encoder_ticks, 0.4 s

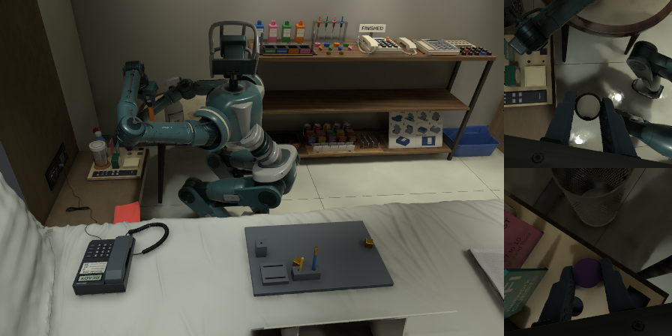R joints 85 -8 -122 48 75 -58 -93, 629 4 443, 47 -15 -87, -31 -95 0, 29. L joints 119 55 -83 114 125 -83 -12, 368 133 811, 9 -45 -89, -98 -20 1, 27. Torso joints 13. Base. Camera -540 1380 1547, 26 -77 -59, -94 -35 4
3016,1961,661,2596,2905,1391,993,29,3401,2679,1102,3349,3475,1102,1908,27,13,0,0,2048

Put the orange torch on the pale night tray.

3015,1961,660,2595,2904,1392,993,44,3401,2679,1102,3349,3476,1102,1908,24,13,0,0,2048
